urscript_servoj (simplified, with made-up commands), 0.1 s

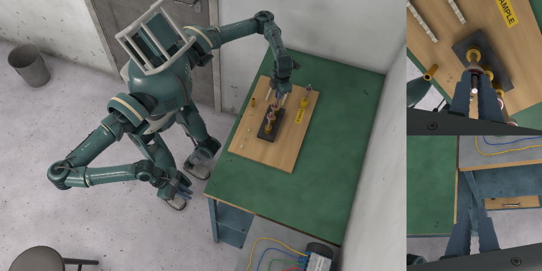R joints 81 97 -73 138 -98 55 22, 397 -305 226, 62 26 -74, 39 -92 0, 11. L joints 79 64 -68 112 89 -103 -74, 418 299 183, 1 0 -100, 86 -51 1, 11. Torso joints 421. Base. Camera 819 -636 1601, -34 36 -87, 80 60 -6
right: servoj([1.4157, 1.6982, -1.2808, 2.4035, -1.7089, 0.9521, 0.3849])
right: rq_move(230)
left: servoj([1.3744, 1.1138, -1.1874, 1.9469, 1.5578, -1.7905, -1.2969])
left: rq_move(230)
set_torso([0.421])
set_base([0.000, 0.000, 0.0000])

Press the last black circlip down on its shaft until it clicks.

right: servoj([1.4169, 1.6883, -1.2778, 2.3995, -1.7105, 0.9603, 0.3902])
left: servoj([1.3478, 1.1165, -1.2029, 1.9431, 1.5396, -1.7652, -1.3059])
set_torso([0.420])
set_base([0.000, 0.000, -0.0002])
